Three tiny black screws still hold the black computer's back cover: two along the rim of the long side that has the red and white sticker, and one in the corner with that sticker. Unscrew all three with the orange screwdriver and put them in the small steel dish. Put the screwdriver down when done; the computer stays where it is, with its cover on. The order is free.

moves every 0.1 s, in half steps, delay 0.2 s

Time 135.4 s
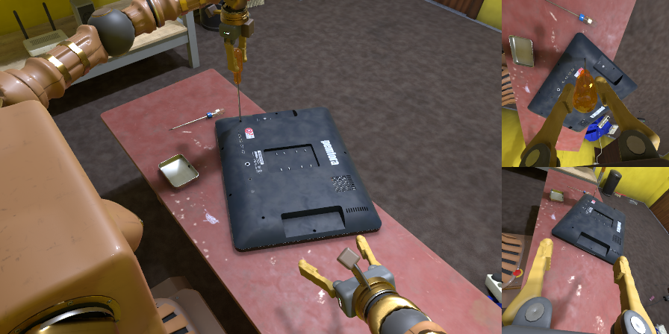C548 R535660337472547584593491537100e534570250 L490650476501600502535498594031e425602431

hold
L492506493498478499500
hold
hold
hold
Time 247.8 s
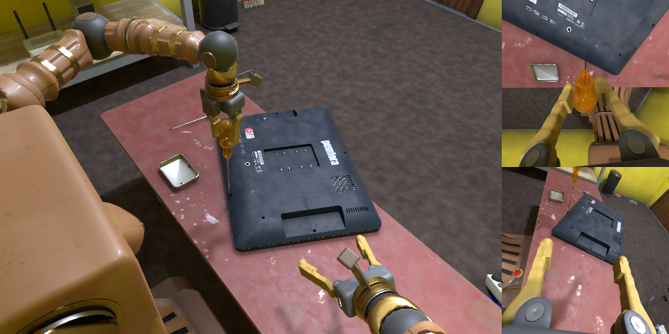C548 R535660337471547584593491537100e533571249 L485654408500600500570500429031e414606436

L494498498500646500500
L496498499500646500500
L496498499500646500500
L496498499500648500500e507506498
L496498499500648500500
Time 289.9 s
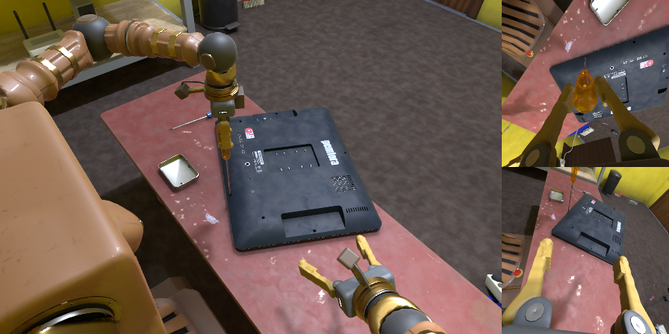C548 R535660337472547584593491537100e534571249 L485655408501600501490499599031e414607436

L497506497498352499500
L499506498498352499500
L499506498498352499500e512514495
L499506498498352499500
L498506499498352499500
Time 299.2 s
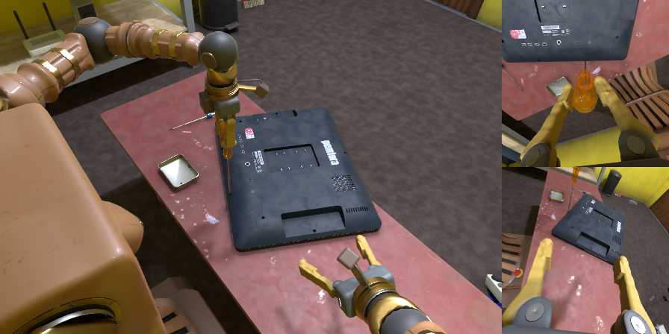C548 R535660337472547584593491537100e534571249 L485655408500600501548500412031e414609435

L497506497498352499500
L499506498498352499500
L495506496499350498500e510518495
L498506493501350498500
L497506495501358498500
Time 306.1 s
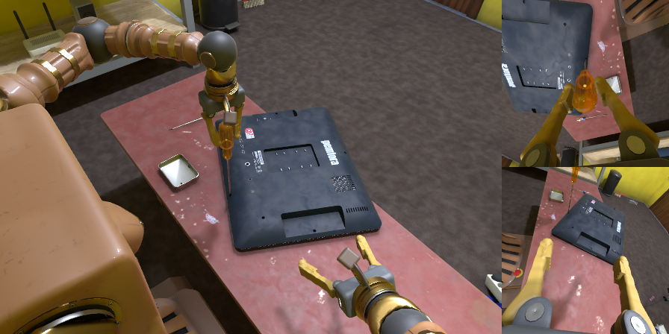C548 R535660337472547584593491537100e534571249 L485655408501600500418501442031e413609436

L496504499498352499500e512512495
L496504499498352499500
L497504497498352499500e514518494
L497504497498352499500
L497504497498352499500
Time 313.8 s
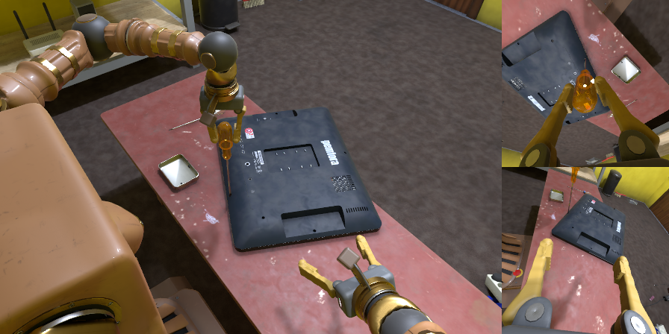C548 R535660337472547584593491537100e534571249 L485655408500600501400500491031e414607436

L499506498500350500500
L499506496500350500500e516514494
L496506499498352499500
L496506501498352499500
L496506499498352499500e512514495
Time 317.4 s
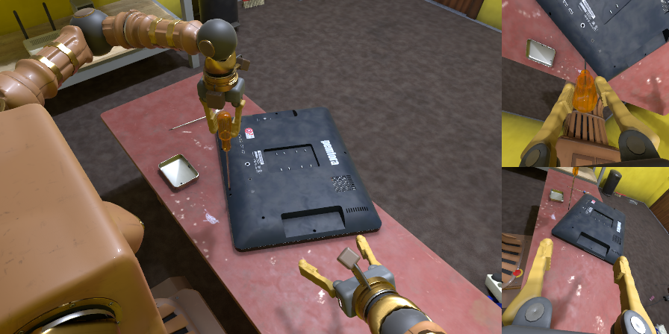C548 R535660337472547584593491537100e534571249 L485649408500600500593500463031e414604436

L499498498500648500500
L499498498500648500500
L499498498500646500500
L499496498500646500500e514508496
L498498499500646500500
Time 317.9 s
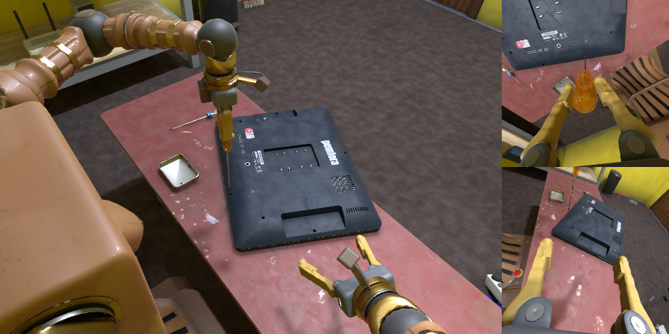C548 R535660337471547584593491537100e534571249 L485649408500600500515500401031e414604435

L498498499500648500500
L498498499500648500500
L499498498500648500500e512508495
L496498499500646500500
L499498498500646500500
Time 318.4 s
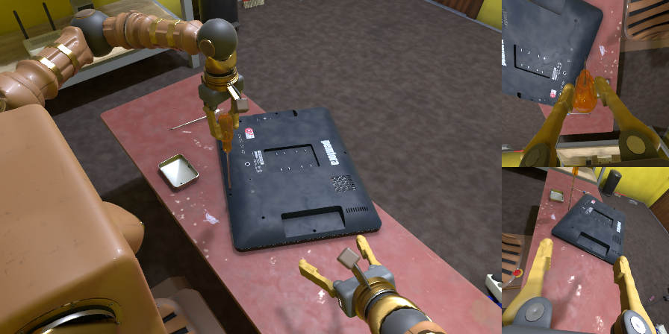C548 R535660337472547584593491537100e533571249 L485649408500600500422500437031e414604435

L498498499500646500500e509512497
L498498499500648500500
L498498499500648500500
L499498498500648500500
L494496498501646498500e509506497
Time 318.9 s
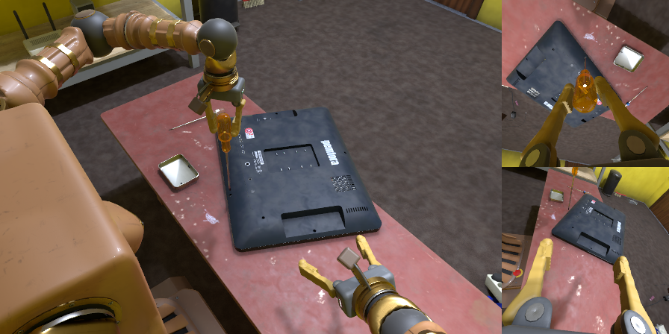C548 R535660337471547584593491537100e534571249 L485649408500600500407500536031e414605435

L494498498501646498500
L499498496502646501500
L499498496502640501500e516510494
L499496496502602501500
L497498497
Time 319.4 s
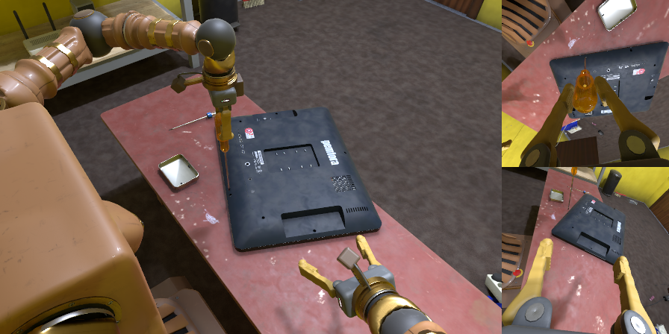C548 R535660337472547584593491537100e534571249 L484649408500600500484500599031e414605436

hold
hold
L499498498500502500500
hold
hold
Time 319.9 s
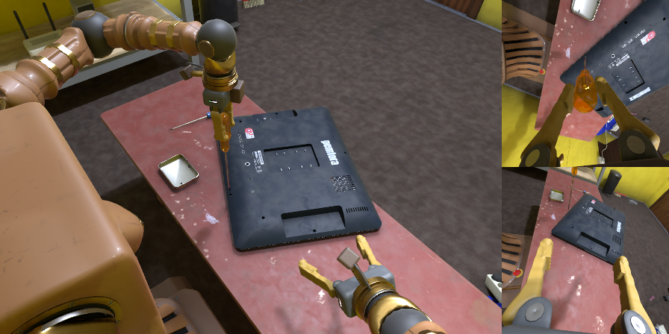C548 R535660337472547584593491537100e534571249 L485649408500600501528499596031e414605435

hold
L500508500
L502520501
L500526500
L500524500
L498516499
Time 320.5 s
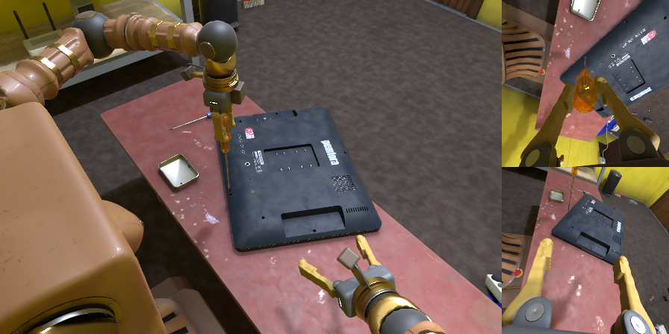C548 R535660337472547584593491537100e534571249 L485650408500600501528499596031e414606435

L498510499
L498510499
L499510498
L497510497
L496504501498492499500
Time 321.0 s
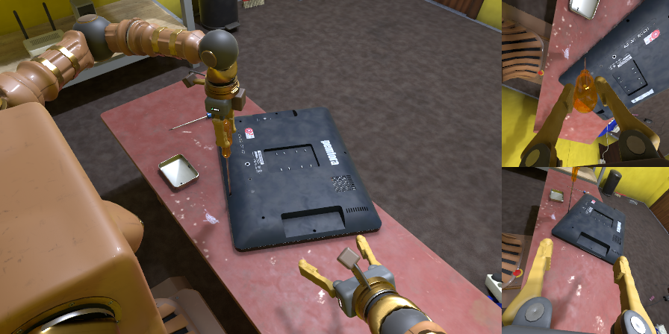C548 R535660337472547584593491537100e534571249 L485654408500600501528499596031e414607435

L496504501498454499500
L496504499498408499500
L497504495500374500500e509514497
L497504495500358500500
L497504497498354499500
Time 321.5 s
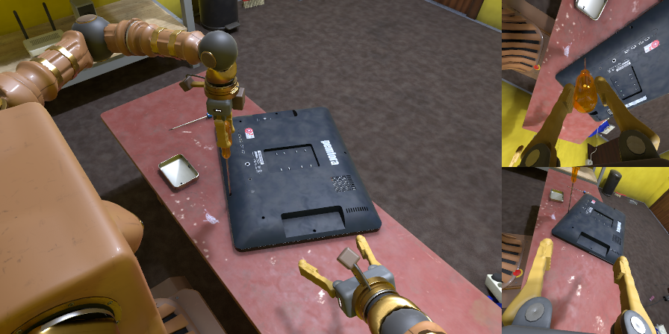C548 R535660337472547584593491537100e534571249 L485655408501600500509500600031e414607436

L497506497498352499500e509514497
L499506498498352499500
L499506498498352499500
L499506498498352499500e512516495
L497506497499352498500
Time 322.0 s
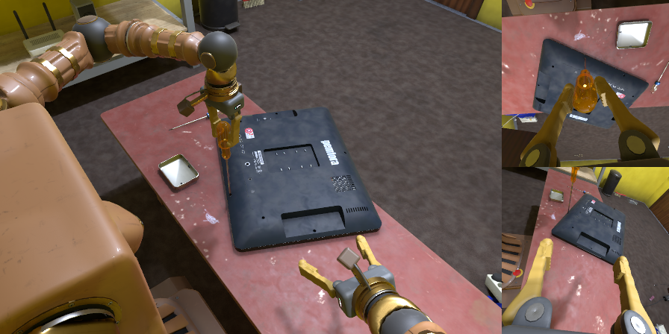C548 R535660337472547584593491537100e534571249 L485655408500600501420500560031e414608435

L497506497499352498500
L496506499499352498500e505516497
L496506499499352498500
L496506499499350498500
L501506498500350500500e512516495
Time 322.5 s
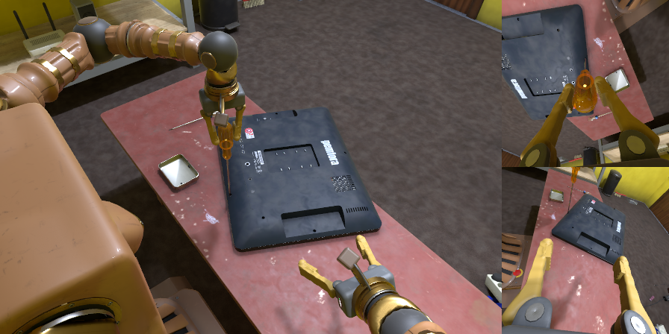C548 R535660337472547584593491537100e534571249 L485654408500600500408500461031e414608435

L499506498500352500500
L499506498500352500500
L496506499500352500500e512512495
L497506497500352500500
L496506501498352499500e514518494
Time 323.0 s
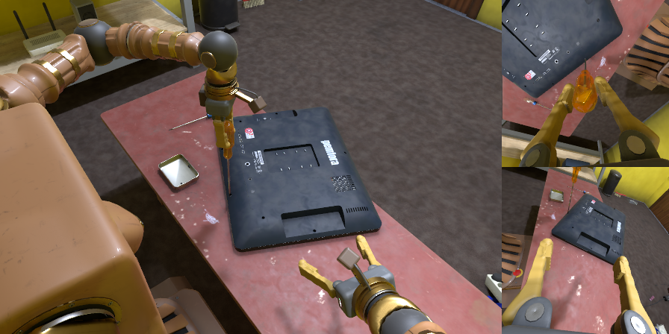C548 R535660337472547584593491537100e534571249 L485654408500600500488500401031e414609435

L494506498498352499500
L496506499498352499500
L494506498498352499500e514512494
L498506499498352501500
L501506498498350501500e514516494
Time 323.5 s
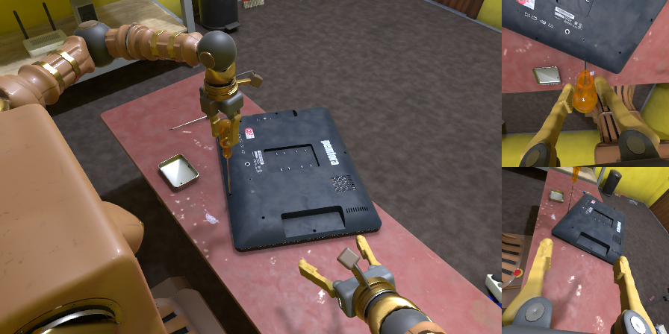C548 R535660337472547584593491537100e534571249 L485654408501600500580499439031e414610435

L497506497498350499500
L498506493500352500500e517518493
L499506496500360500500
L496506499498398499500
hold
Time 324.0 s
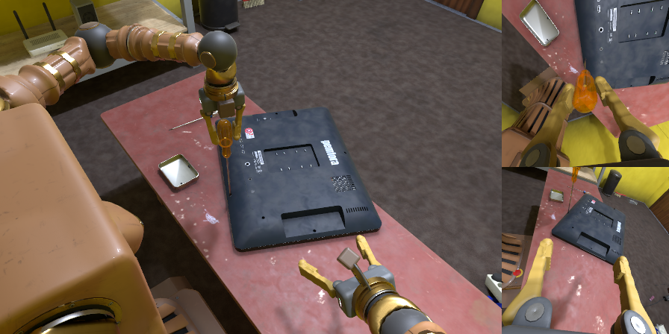C548 R535660337472547584593491537100e534571249 L485654408501600500592499539031e414611435

hold
hold
L499506498
hold
L499502498
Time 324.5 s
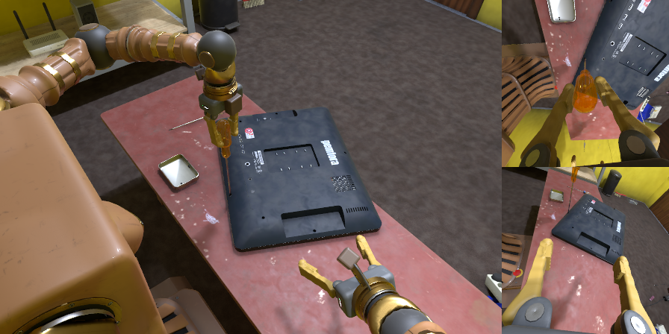C548 R535660337472547584593491537100e534571249 L484654408501600500567499575031e414612435

L497496497
L497488497e511490497
L497480497e516480496
L499470498e513474498
L499466498500498500500e513472498
L498470499e516474496
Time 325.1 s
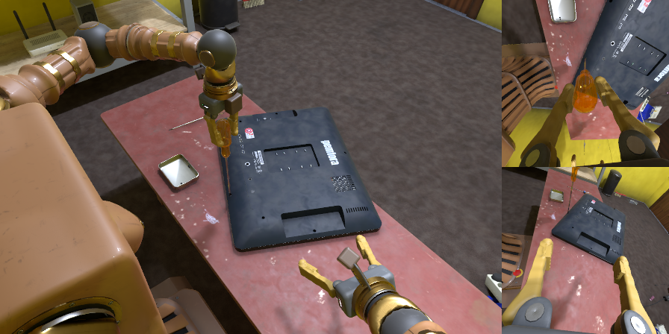C548 R535660337471547584593491537100e534571249 L484653408501600500567500575031e414610435

hold
L498488499500500500500
hold
hold
hold
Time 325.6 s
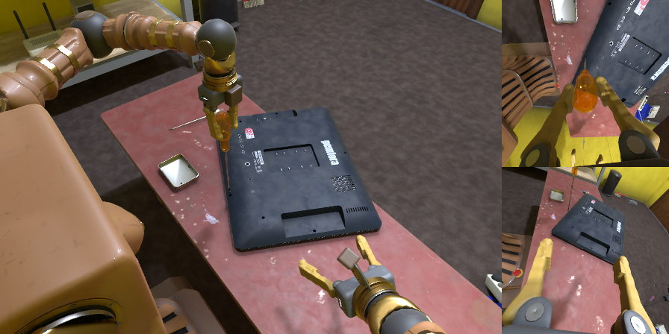C548 R535660337472547584593491537100e533571249 L484649408500600500566500575031e414605436

L493492504500516500500
L484488512500532500500
L465488525500544500500
L445496538500548500500
L424502552500550500500
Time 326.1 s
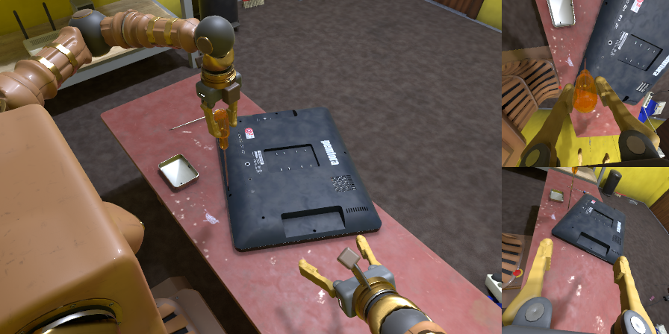C548 R535660337471547584593491537100e533571249 L483647409500600500573500568031e413605436

L408506562500550500500
L398506569500550500500
Re510508524 L398508569500550500500e403514504
L413510559501550502500
L429514549501550502500
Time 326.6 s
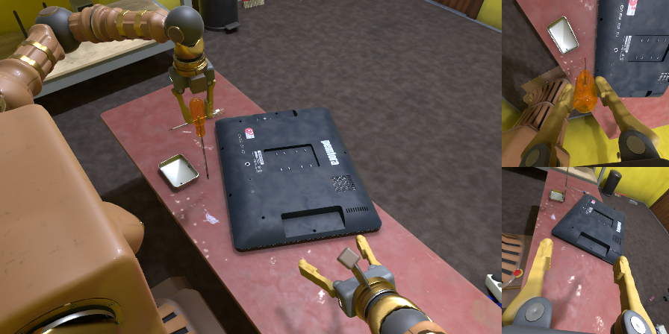C548 R535660337471547584593491537100e533571249 L467648421501600500592499538031e395604439

L453522532501550502500
L469528520500550500500
L485528508500550500500
L495522503500548500500
L498512499500534500500
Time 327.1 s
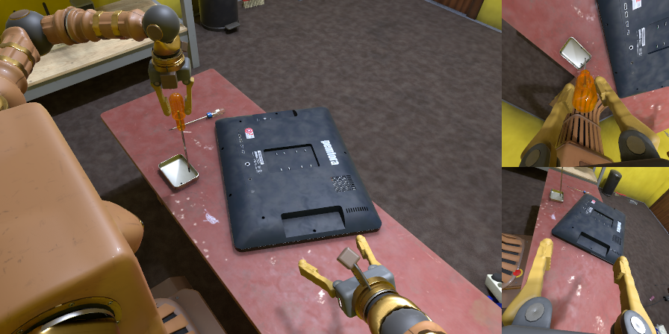C548 R535660337471547584593491537100e534571249 L455653430500600500600500503031e379606438

hold
L497500497501506498500
hold
hold
hold
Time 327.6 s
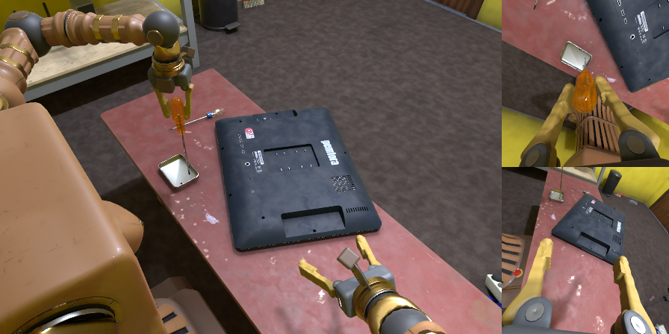C548 R535660337472547584593491537100e534571249 L455655430500600500599500485031e378607438

L499502498
L500504494
L503506490
L505502489
hold
hold
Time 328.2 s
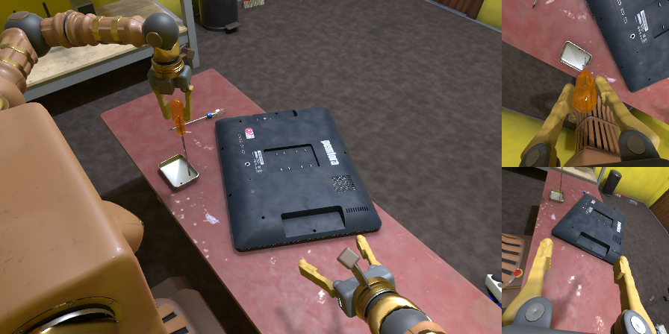C548 R535660337472547584593491537100e534571249 L455656429500600500599500485031e378607438

hold
L499498498
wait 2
L501498496
L502498494
L505498491
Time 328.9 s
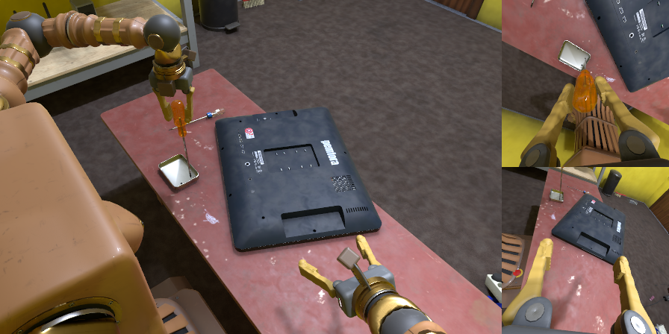C548 R535660337472547584593491537100e534571249 L456656428501600500599499485031e379607438

L505498489
L506498487
L506498487
L506498487
L506496487
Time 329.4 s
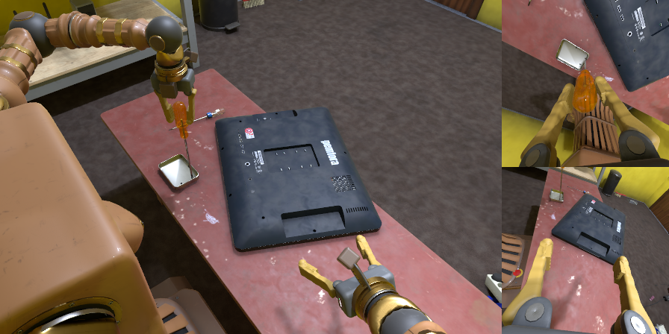C548 R535660337472547584593491537100e534571249 L457656427500600500599500485031e381607438

L508490488
L507484485
L506470487
L503460489e533496502
L502454492e531500501
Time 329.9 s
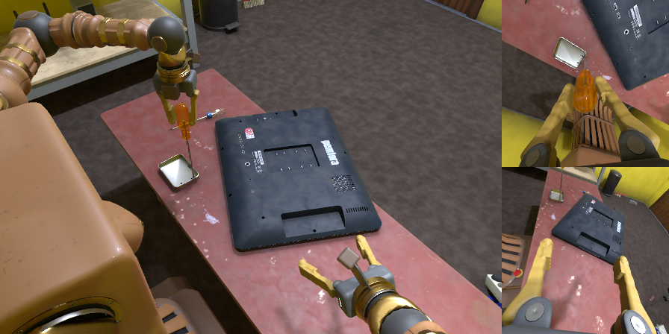C548 R535660337472547584593491537100e534571249 L459655424500600500599500485031e383607439

L502458494e533496502
L501470496
hold
hold
hold
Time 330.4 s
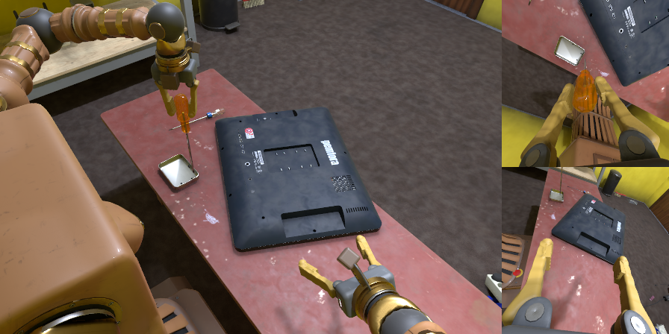C548 R535660337472547584593491537100e534571249 L460648423500600500599500485031e385605439

hold
L514490488502506501500
L532482478502512499500
L558482459506524495500
L582490441509534492500
L602498424511540491500e624506490
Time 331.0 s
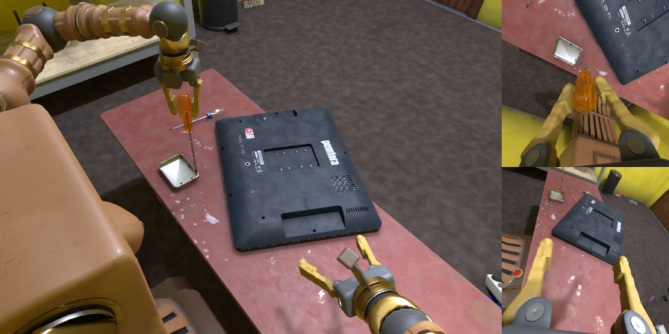C548 R535660337472547584593491537100e534571249 L463646421501600501598500481031e388604439

L608502420512544489500e633508482
L611502417512544489500e629508474
L610502420510544488500e626506465
L612502421510544488500e621506459
L612504421510544488500e617506452
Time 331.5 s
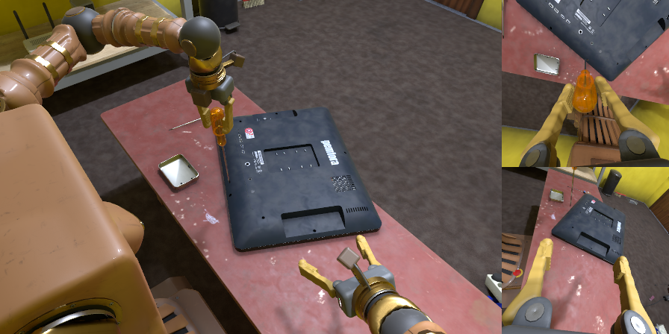C548 R535660337472547584593491537100e533571249 L483646407508599507589497454031e409604437

L612504419512546489500e615504445
L612502419512546489500e608506439
L612502419512546489500
L608502420510544486500
L608504420510544486500
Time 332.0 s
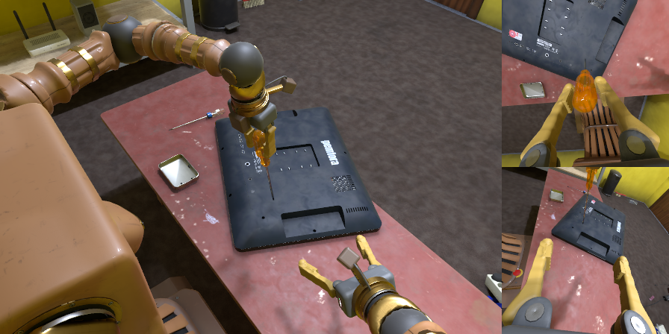C548 R535660337472547584593491537100e534571249 L507647391517598511569496428031e433603427

L610504420510544486500
L612502419512546489500
L610508420512544489500
L593534434509538490500
L569564450507528492500
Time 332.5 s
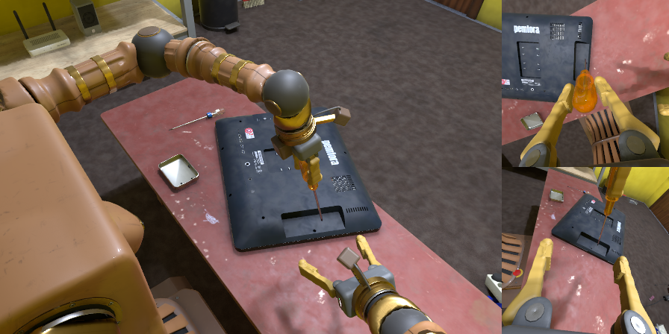C548 R535660337472547584593491537100e534571249 L530648374527596511543498410031e451602412

L538582470504516493500
L515578486502508494500e510560480
L484562491503504490500
L459552490504502487500
L436550483506500481500
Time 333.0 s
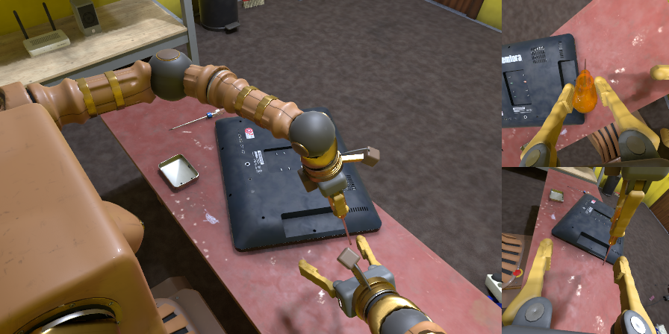C548 R535660337472547584593491537100e534571249 L541661366533594510528500404031e459607401

L422556476507500477500
L414568474508500475500
L409576475506500473500
L415584476506500473500
L421590478506500473500
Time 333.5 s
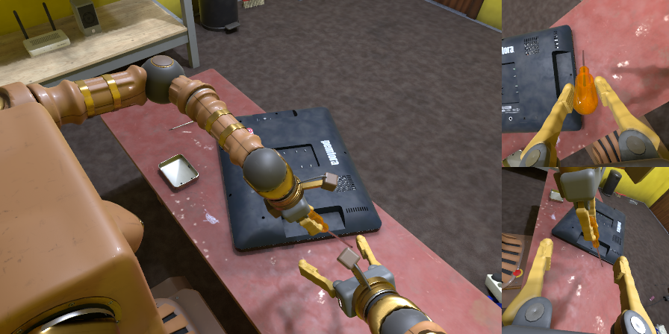C548 R535660337471547584593491537100e534571249 L528673362547587514528501404031e452615409

L430596477508500473500
L439600480508500475500
L449604482506500479500
L458606485505500483500e467586484
L470594489
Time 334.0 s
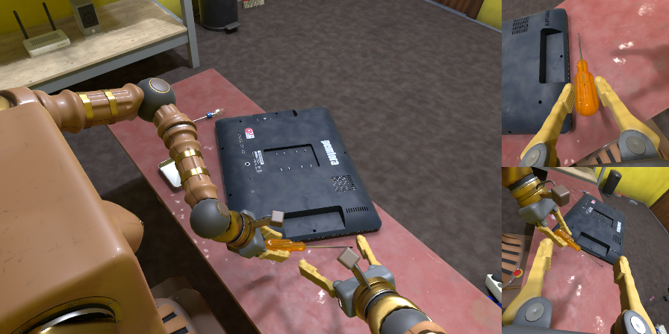C548 R535660337471547584593491537100e534571249 L514692358563575519528500404031e445630412

L476578495502502494500
L486552498
L490536499
L494520498500500500500
hold
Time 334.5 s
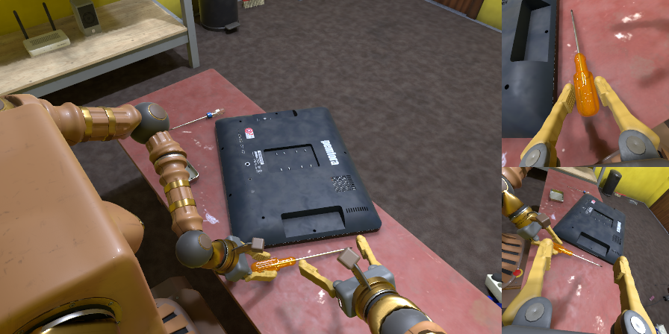C548 R535660337472547584593491537100e534571249 L509709357568571520528500404031e440643409

hold
hold
L498498499500500500500
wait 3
L500498500500500500517
hold
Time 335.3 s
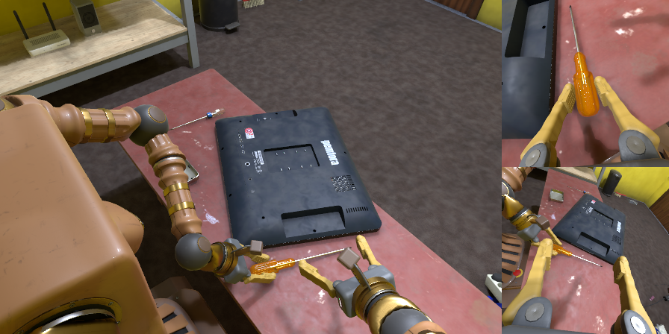C548 R535660337472547584593491537100e534571249 L508711357568570520528500404031e439645408

hold
L498498499
L496490499
L493472496
L487444494
